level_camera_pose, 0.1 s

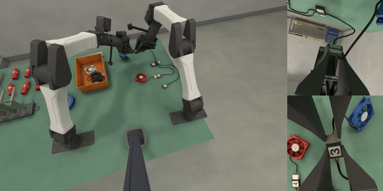R -45 517 593, -44 86 -24, -39 5 92, 23. L -75 510 581, 83 45 34, -40 5 92, 20. Camera 627, 0 88 48, 100 0 0
R489629398456586476461505592023 L481627395583545534460505592020

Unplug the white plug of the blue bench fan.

R489630398456586475461507592019 L481628394582546533460507591015
